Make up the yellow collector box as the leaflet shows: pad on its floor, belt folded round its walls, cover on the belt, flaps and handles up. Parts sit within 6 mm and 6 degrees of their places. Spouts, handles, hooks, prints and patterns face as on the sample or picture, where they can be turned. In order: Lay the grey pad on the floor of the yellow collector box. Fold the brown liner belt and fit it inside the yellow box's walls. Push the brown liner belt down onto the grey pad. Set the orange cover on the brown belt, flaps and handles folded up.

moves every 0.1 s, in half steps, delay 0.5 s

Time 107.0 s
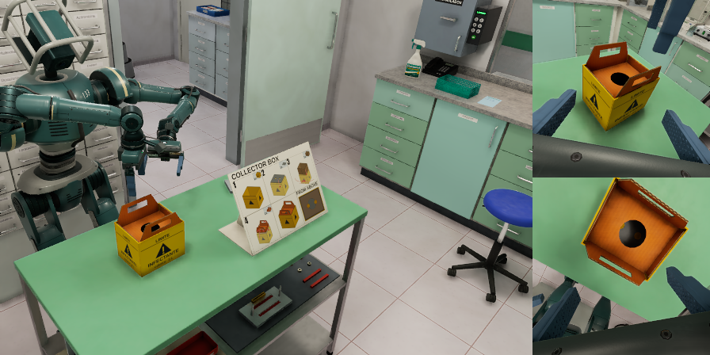C531 R414688540500600500501500400110e342621523 L423698577501537407400499498110e429678702

hold
hold
hold
hold
hold
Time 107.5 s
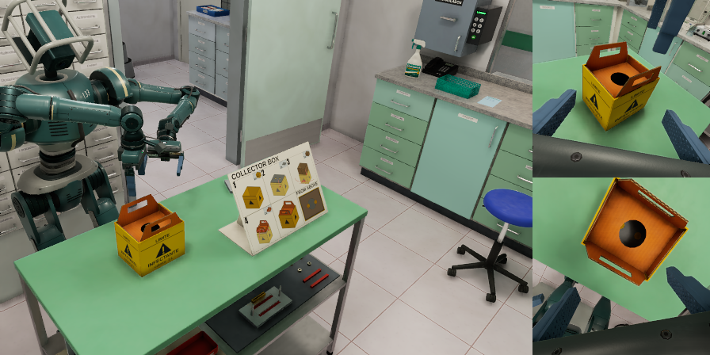C531 R414688540500600500501500400110e342621523 L423698577501537407400499498110e429678702

done
